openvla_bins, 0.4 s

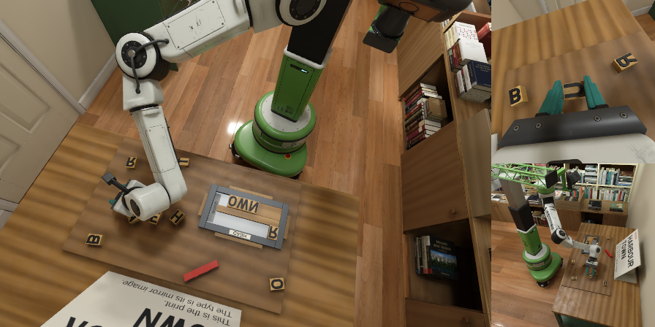R -402 102 723, -72 3 70, 36 -84 40, 41. Base. Camera 794, 6 -41 -91

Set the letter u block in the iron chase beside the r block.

187 159 102 134 126 121 84 128 128 128
